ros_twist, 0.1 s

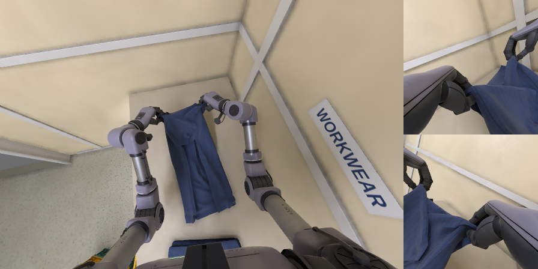R 594 -55 205, 21 35 -91, 82 45 36, 0, tips 15 49 120, 22 60 126, 5 59 126, -11 52 122, -29 53 110. L 555 156 204, 25 -38 -89, -91 21 -35, 0, tips 16 -47 121, 22 -61 126, 5 -60 126, -11 -53 121, -30 -54 109. Base. Camera 215 -6 802, 36 -4 -93, -11 -99 0

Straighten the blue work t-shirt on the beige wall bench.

right_twist: {linear: {x: -0.053, y: -0.010, z: 0.068}, angular: {x: 0.10, y: -0.14, z: -0.02}}
right_gripper: {position: 0.000}
right_thumb: {thumb_x: 0.000, thumb_y: 0.000, thumb_z: 0.000}
right_index: {index_x: 0.000, index_y: 0.000, index_z: 0.000}
right_middle: {middle_x: 0.000, middle_y: 0.000, middle_z: 0.000}
right_ring: {ring_x: 0.000, ring_y: 0.000, ring_z: 0.000}
right_little: {little_x: 0.000, little_y: 0.000, little_z: 0.000}
left_twist: {linear: {x: -0.052, y: -0.007, z: 0.061}, angular: {x: -0.12, y: -0.15, z: -0.03}}
left_gripper: {position: 0.000}
left_thumb: {thumb_x: 0.000, thumb_y: 0.000, thumb_z: 0.000}
left_index: {index_x: 0.000, index_y: 0.000, index_z: 0.000}
left_middle: {middle_x: 0.000, middle_y: 0.000, middle_z: 0.000}
left_ring: {ring_x: 0.000, ring_y: 0.000, ring_z: 0.000}
left_little: {little_x: 0.000, little_y: 0.000, little_z: 0.000}
cmd_vel: {linear: {x: 0.000, y: 0.000}, angular: {z: 0.00}}
